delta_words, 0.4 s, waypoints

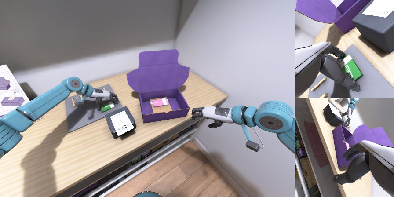R 246 423 268, 1 96 27, -84 -14 52, 60, tips 15 9 125, 21 84 126, 4 84 126. L -241 504 430, 2 100 1, -86 2 -51, 96, tips 16 9 124, 21 -102 126, 4 -102 125. Base. Head 0 46. Camera 1326, 0 72 70, 100 0 0

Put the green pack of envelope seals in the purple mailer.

R right 0 close 1t500500500i500500500m500500500 L down 2 close 14t500491501i500505500m500508501
